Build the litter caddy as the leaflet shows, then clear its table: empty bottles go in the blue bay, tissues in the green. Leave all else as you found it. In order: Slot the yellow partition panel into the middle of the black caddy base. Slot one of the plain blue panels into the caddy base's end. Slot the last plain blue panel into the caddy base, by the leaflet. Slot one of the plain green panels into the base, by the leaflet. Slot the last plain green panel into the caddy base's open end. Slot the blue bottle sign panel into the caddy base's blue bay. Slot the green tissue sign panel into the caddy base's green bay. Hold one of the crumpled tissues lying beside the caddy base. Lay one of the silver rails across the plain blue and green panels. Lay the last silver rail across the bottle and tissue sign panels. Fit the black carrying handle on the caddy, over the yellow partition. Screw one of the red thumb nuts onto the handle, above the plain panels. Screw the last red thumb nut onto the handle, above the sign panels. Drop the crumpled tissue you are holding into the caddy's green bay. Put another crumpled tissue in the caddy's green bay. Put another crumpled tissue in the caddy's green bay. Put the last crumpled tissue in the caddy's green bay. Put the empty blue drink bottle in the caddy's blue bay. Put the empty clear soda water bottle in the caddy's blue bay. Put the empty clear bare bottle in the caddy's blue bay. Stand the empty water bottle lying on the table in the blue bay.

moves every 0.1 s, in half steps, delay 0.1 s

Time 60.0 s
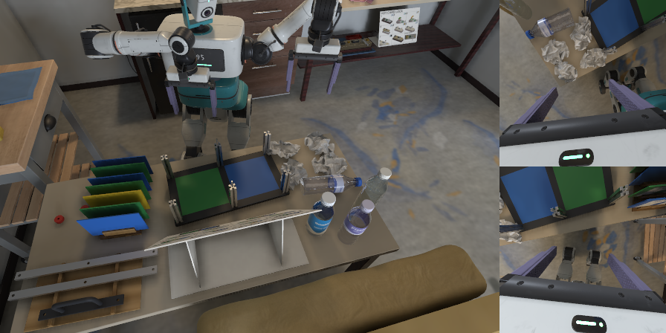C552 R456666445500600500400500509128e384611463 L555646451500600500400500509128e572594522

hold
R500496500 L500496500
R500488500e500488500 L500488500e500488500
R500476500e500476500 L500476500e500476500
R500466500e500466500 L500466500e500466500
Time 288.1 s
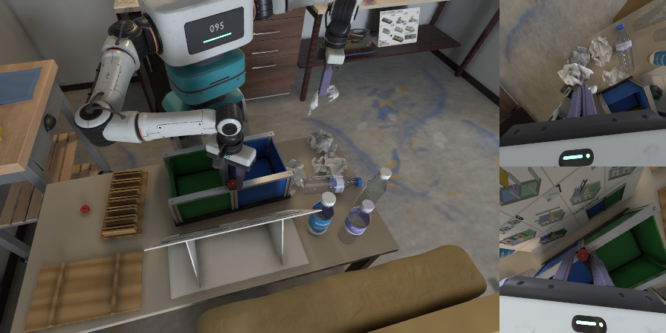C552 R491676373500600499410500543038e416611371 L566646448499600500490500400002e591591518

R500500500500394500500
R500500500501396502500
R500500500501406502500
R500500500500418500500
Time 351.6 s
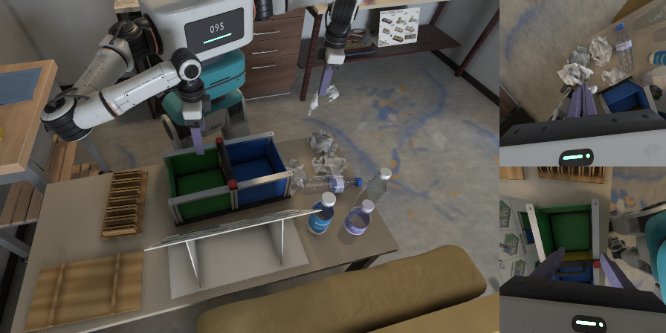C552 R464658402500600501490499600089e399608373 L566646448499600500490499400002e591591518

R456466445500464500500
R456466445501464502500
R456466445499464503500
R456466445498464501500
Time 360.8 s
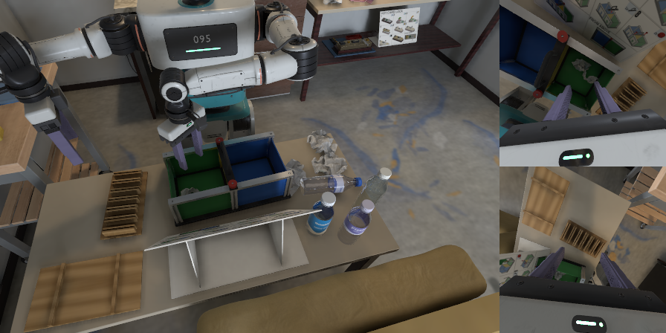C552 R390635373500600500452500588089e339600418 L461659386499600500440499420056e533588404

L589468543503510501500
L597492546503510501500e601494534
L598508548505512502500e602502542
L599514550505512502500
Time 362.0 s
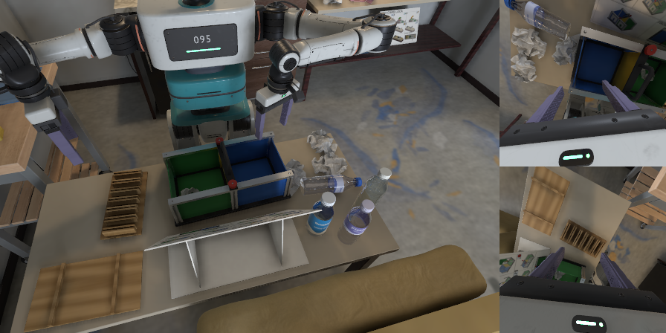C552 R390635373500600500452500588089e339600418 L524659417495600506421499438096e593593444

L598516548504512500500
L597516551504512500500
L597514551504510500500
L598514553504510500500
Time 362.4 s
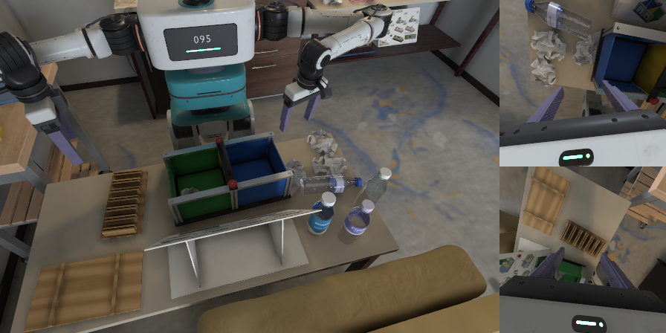C552 R390635373500600500452500588089e339600418 L546663428493599509416499446096e602598473

L598516553503512501500
L598520553504512498500
L592528551504512498500
L581550544504510498500e475510571
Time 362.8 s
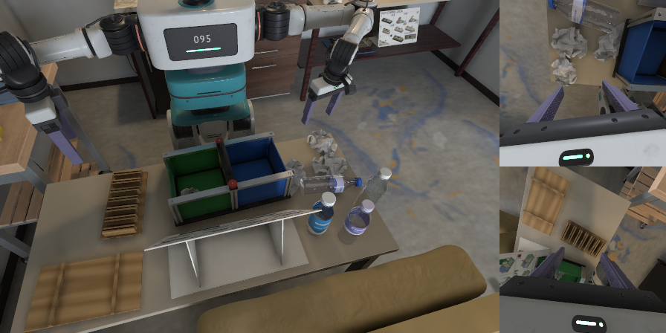C552 R390635373500600500452500588089e339600418 L567667440493599511412499453096e599602500

L569570536502508499500e479508550
L546582522502506499500e490502524
L524584512
L509566505
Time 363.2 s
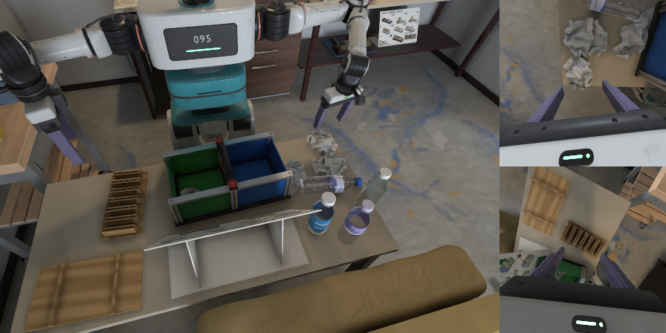C552 R390635373500600500452500588089e339600418 L579682447493599513409499458096e595603511

L503540501
L499518498
hold
L500500500
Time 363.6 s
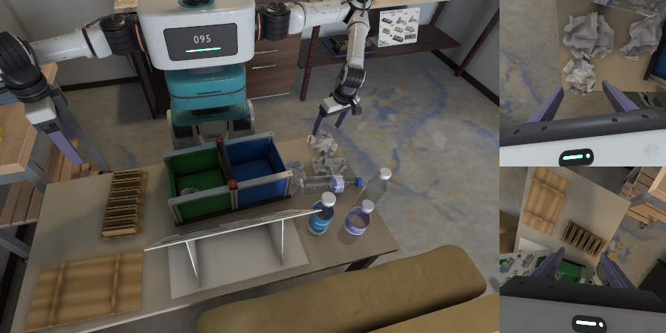C552 R390635373500600500452500588089e339600418 L580690447494599513409500458096e596602509

hold
L500502500
L501514502
L502528506
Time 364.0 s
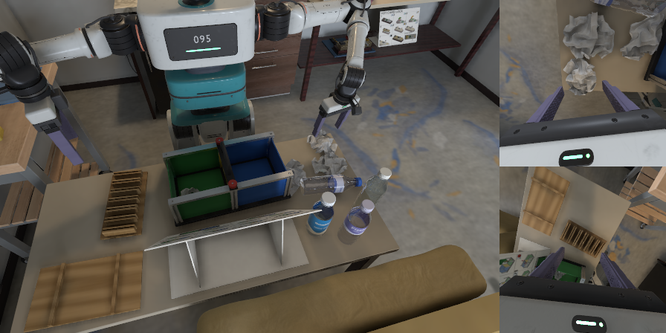C552 R390635373500600500452500588089e339600418 L580691447494599513409500458096e596602509

L502540510
L503546512
L499546509
L499542507
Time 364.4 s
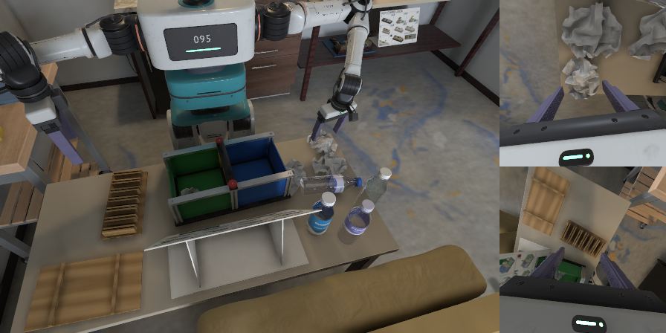C552 R390635373500600500452500588089e339600418 L580700449494599513409500458096e597602508

L498540505
L498540505
L500534504
L499524503
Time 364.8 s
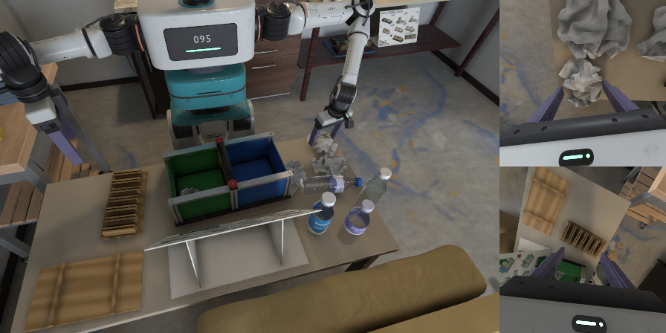C552 R390635373500600500452500588089e339600418 L580709451494599514409500458096e598602504

L499512503
hold
L500500500
L500500500500500500490
L500500500500500500490
L500500500500500500490
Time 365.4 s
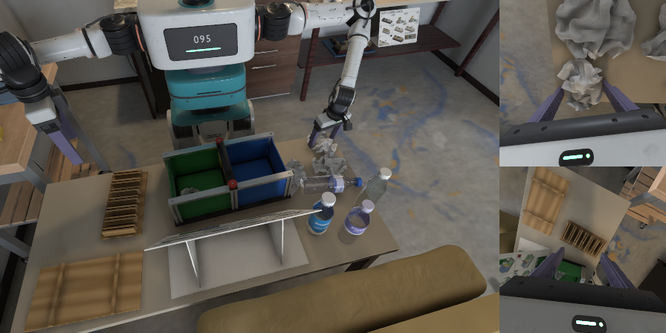C552 R390635373500600500452500588089e339600418 L580711451494599513409500458096e599602502

hold
L500500500500500500490
L500500500500500500490
L500500500500500500490
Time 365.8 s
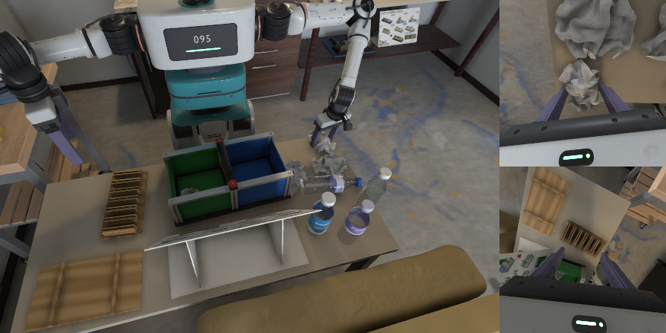C552 R390635373500600500452500588089e339600418 L580711451494599513409500458076e599602502

L500500500500500500490
L500500500500500500490
hold
L500500500500500500490
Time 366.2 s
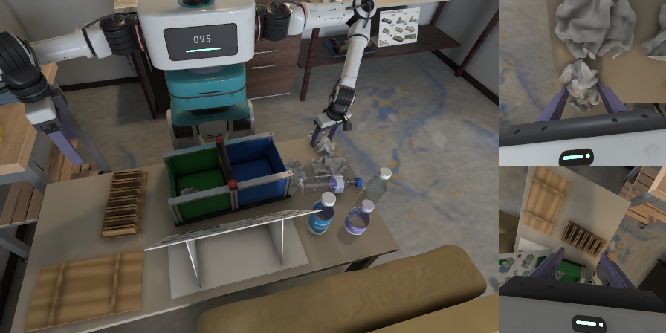C552 R390635373500600500452500588089e339600418 L579711451494599513409500458066e599602502

L500500500500500500490
L500500500500500500490
L500500500500500500490
L500500500500500500490
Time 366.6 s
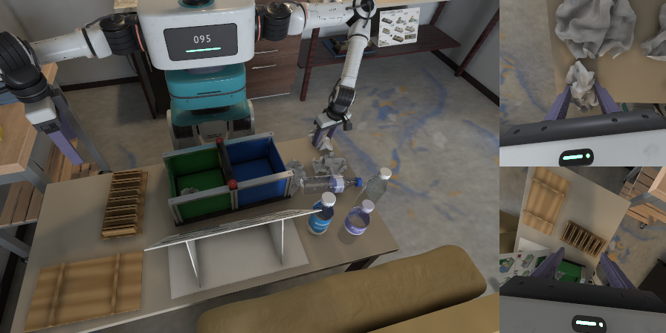C552 R390635373500600500452500588089e339600418 L579711451494599513409500458056e599602502

L500500500500500500490
L500500500500500500490
L500500500500500500490
L500500500500500500490
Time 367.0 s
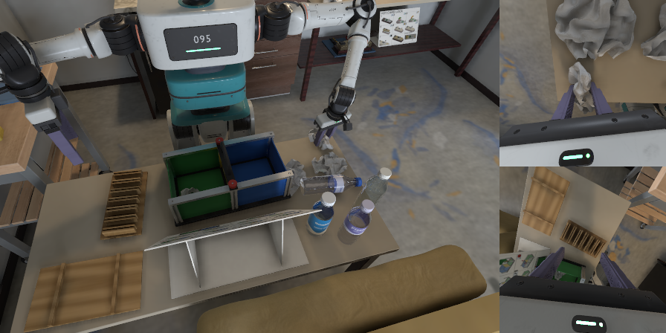C552 R390635373500600500452500588089e339600418 L579711451494599513409500458036e599602502

L500500500500500500490
L500500500500500500490
hold
L500500500500500500490
L500500500500500500490
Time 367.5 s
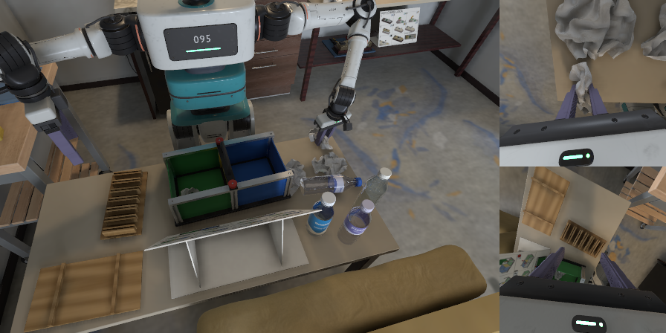C552 R390635373500600500452500588089e339600418 L579711451494599513409500458026e599602502

L500500500500500500490
L500500500500500500492
L500500500500500500495
hold
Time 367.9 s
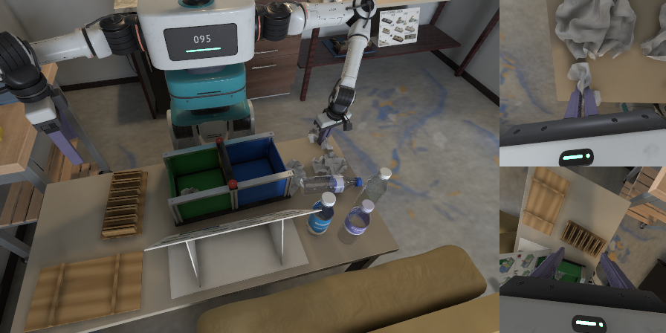C552 R390635373500600500452500588089e339600418 L579711451494599513409500458007e599602502

hold
hold
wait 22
L500482500
L499460498e488502529
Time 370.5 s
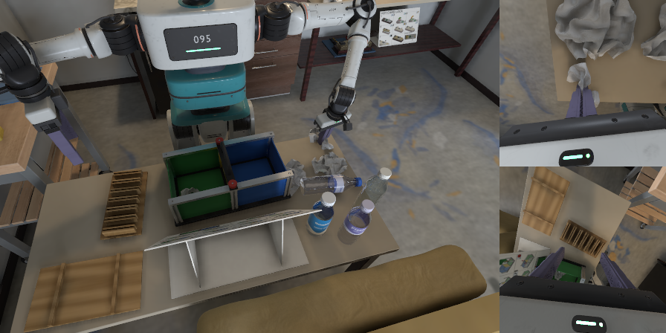C552 R390635373500600500452500588089e339600418 L579711451494599513409500458002e599602502

L494434496500502500500
L486416493
L472410485500506500500
L458412476500510500500
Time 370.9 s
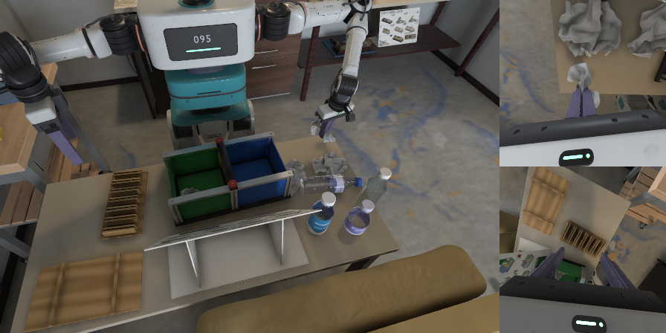C552 R390635373500600500452500588089e339600418 L578698450494599513409500459002e596602509

L441422468502512499500
L428436461503514501500
L419450456503516501500
L415458451501516502500
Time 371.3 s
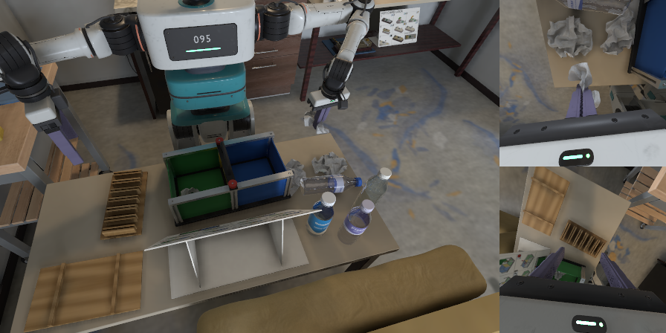C552 R390635373500600500452500588089e339600418 L566681443496599514406500467002e599602502

L413462452501516502500
Re499500498 L413462452500518500500e504482373
L412462450498518501500e489472368
L413462452501516502500
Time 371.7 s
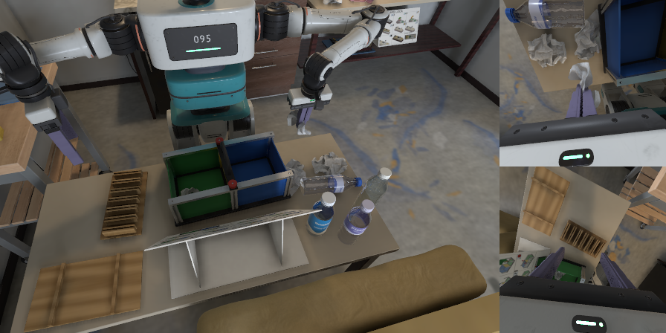C552 R390635373500600500452500588089e339600417 L547672433498599515402501480002e602600476

L413462452501516502500
L412462450499518503500
L413462452499518503500
L413462452501516502500
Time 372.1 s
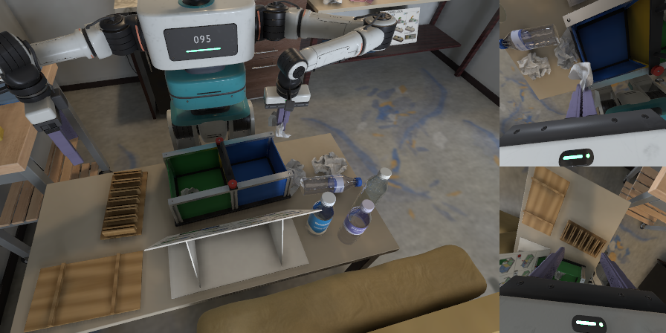C552 R390635373500600500452500588089e339601417 L528663422500599515400501493002e595594447

L413462452501516502500e430470408
L415462451498518501500e426466420
L416462453498518501500e421472429
L413462452499516503500e418476437
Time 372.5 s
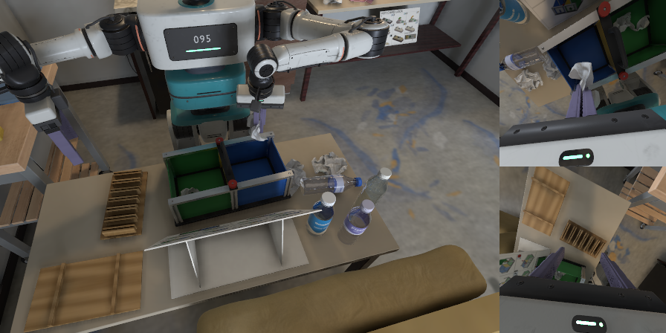C552 R390635373500600500452500588089e339601417 L509655411502599515400501506002e579587426

L413462452499516503500
L415462451498518501500
L415466451500518500500
L412474450498516501500
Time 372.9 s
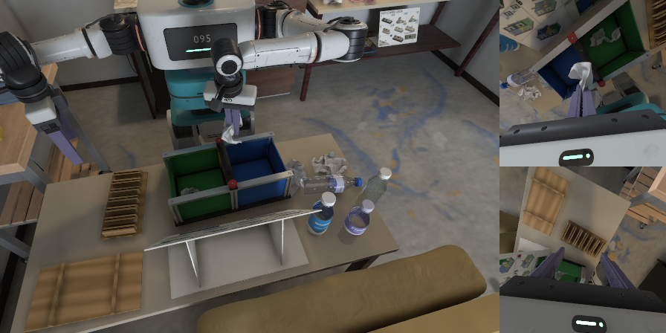C552 R390635373500600500452500588089e339601417 L490646400503599515402500519002e560582413

L416496453498516501500
L423522456498516501500
L442558464498512501500e436528481
L461584473498508501500e460538486
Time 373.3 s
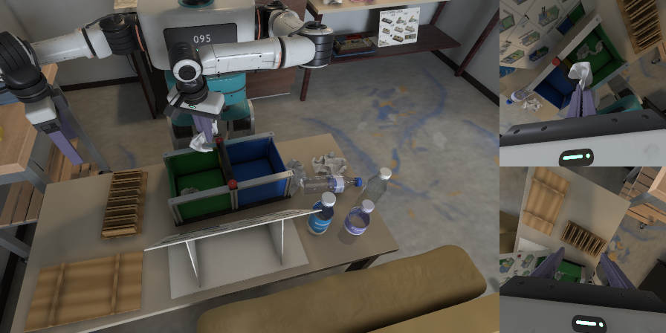C552 R390635373500600500452500588089e339601417 L472645390505599515405500531002e539582406

L479600485e478546489
L493604494
L499594498
L500582500
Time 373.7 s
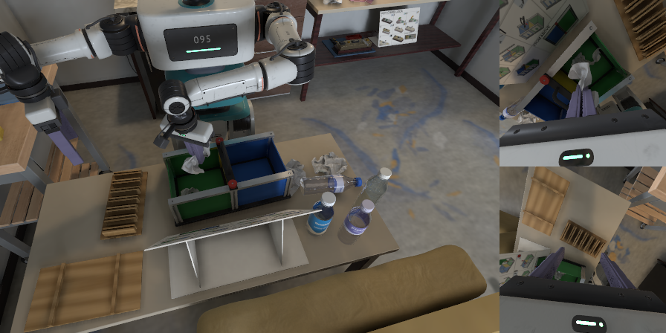C552 R390635373500600500452500588089e339601417 L466665386506599514406501534002e532592403

L500576500
L500574500
L502574499
L502574499
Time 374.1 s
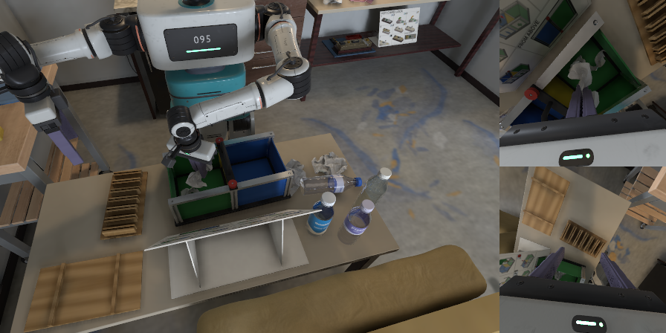C552 R390635373500600500452500588089e339601417 L466680386506599514406500534002e531601402

L500572500
L499568498
L500554500
L500536500
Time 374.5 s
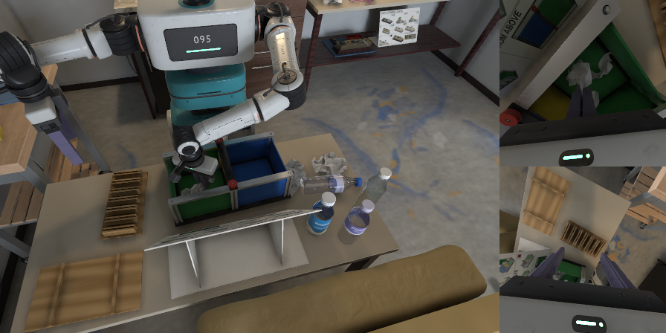C552 R390635373500600500452500588089e339601417 L466698386506599514406500534002e529610403

L500518500
hold
hold
L500500500
hold
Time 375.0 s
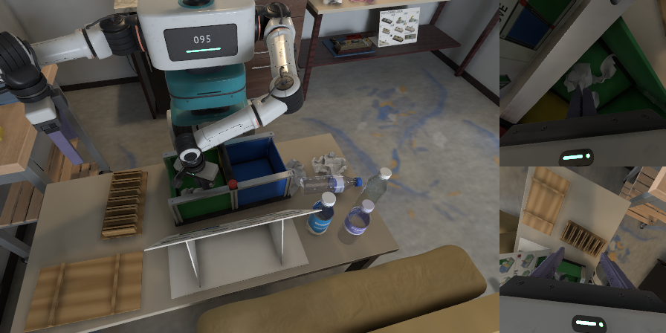C552 R390635373500600500452500588089e339601417 L466703386505599514406500534002e528613403

L500500500500502500540
L500500500500502500540
L500500500500500500540
L500500500500500500540
L500500500500500500540
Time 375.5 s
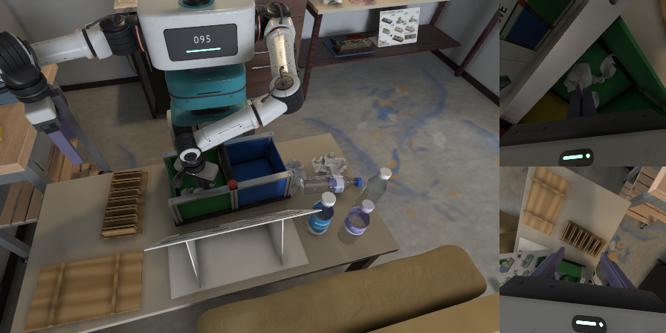C552 R390635373500600500452500588089e339601417 L466704386506599514406500535002e528613403

L500500500500500500532
hold
hold
hold
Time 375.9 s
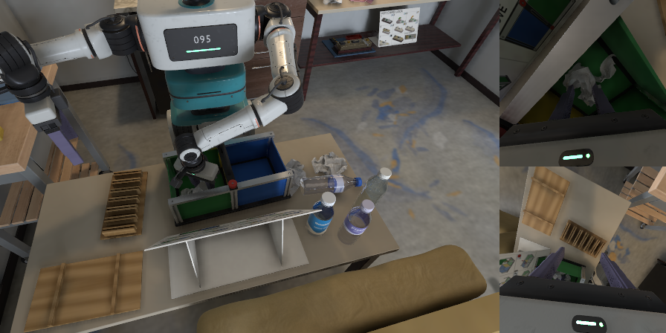C552 R390635373500600500452500588089e339601417 L466704386506599514406500535042e528613403

hold
hold
hold
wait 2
L500482500
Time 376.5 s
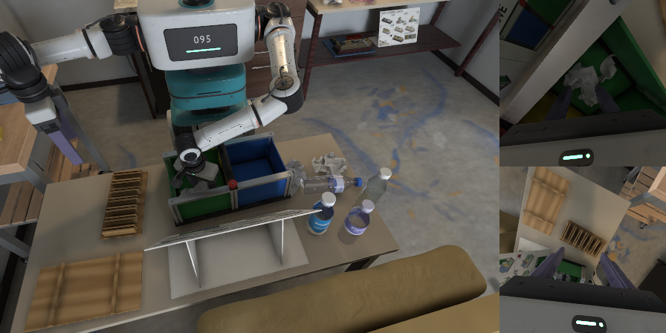C552 R390635373500600500452500588089e339601417 L466704386505599514406500535056e528613403

L500460500
L500436500
L501418502
L500404500
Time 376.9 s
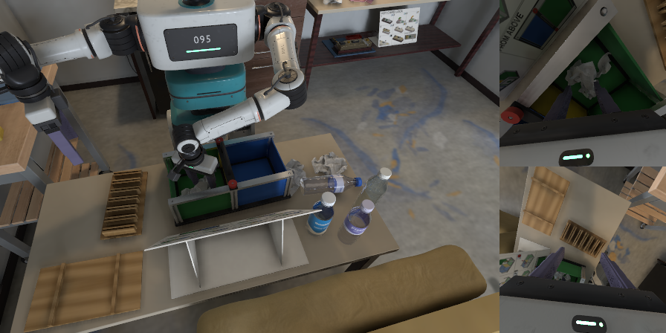C552 R390635373500600500452500588089e339601417 L466695386505599514406500535056e530609403

L500400500
L500398500
L503398501
L510398504500498500500e514440507
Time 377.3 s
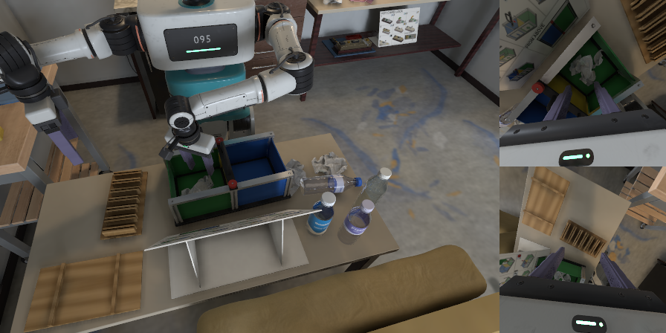C552 R390635373500600500452500588089e339601417 L466670386505599513406500535056e532597403

L525404507500496500540
L547424513500494500500
L567450520498492501500
L583480524498488501500
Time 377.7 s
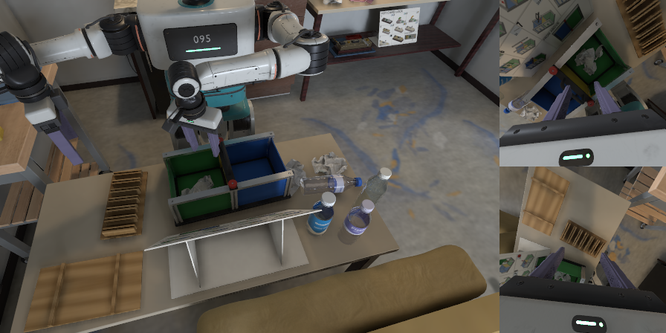C552 R390635373500600500452500588089e339601417 L473652388504599512405500532068e539586405

L593506526498488501500
L594526528498488501500
L593536526498488501500e590514545
L593540526498488501500
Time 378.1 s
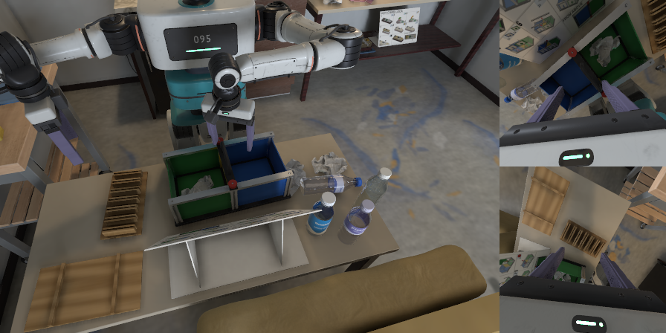C552 R390635373500600500452500588089e339601417 L493654394502599510403500523096e560586412

L593540526497488499500
L591540527499488498500
L591538525497488499500
L593538526497488499500
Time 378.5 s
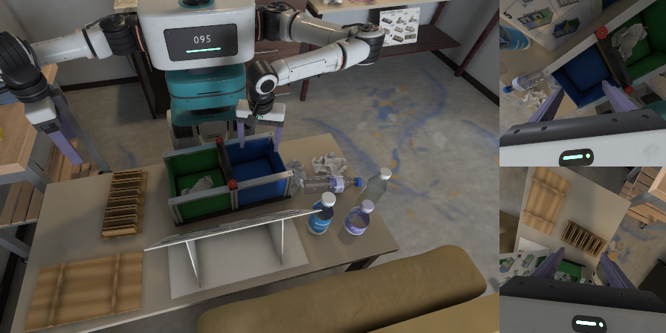C552 R390635373500600500452500588089e339601417 L514663400501600508401500514096e579591425

L593538526497488499500e562516583
Re501496502 L593538526497488499500
L591538525497488499500
L591540527497488499500
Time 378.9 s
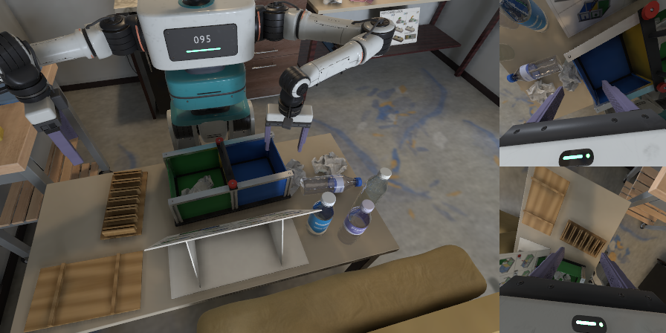C552 R390635373500600500452500588089e339601417 L534671406500600506400500504096e593595444

L593540526496488500500
L593538526496488500500
L593538526497488499500
L592538525497488499500
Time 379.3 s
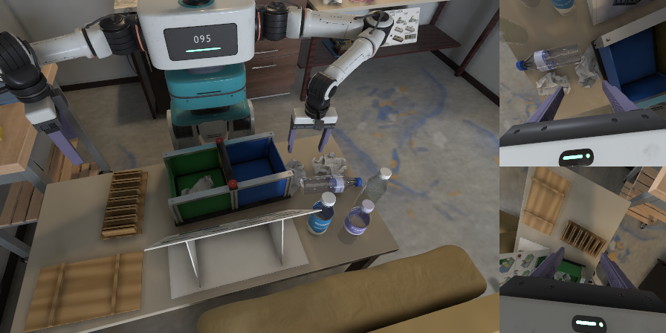C552 R390635373500600500452500588089e339601417 L552679411499600503400499496096e601600466

L591538525497488497500
L585534523497488497500
L574528521497490499500
L554522515497494499500
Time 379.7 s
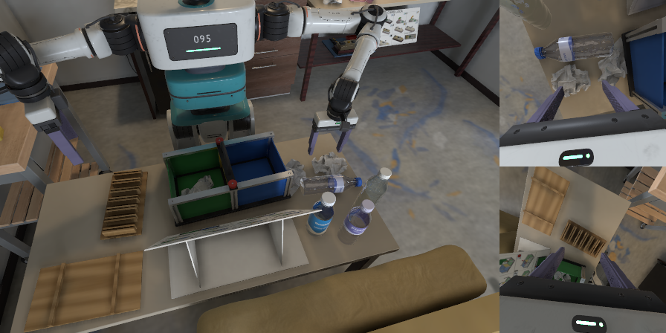C552 R390635373500600500452500588089e339601417 L572687417500600501401500487096e602602483

L534514508499496498500
L515506505
hold
hold
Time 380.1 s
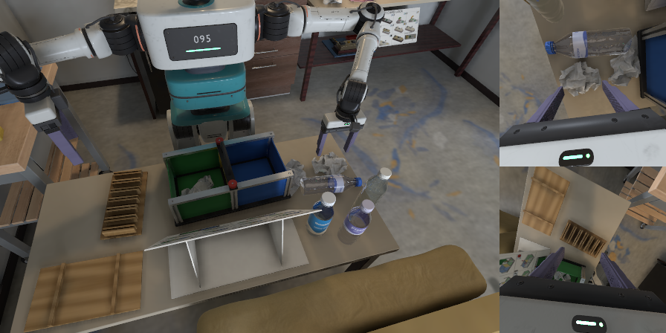C552 R390635373500600500452500588089e339601417 L580690419500600500401500484096e602602489

hold
L500514500
L502530499
L503542501
L501548502
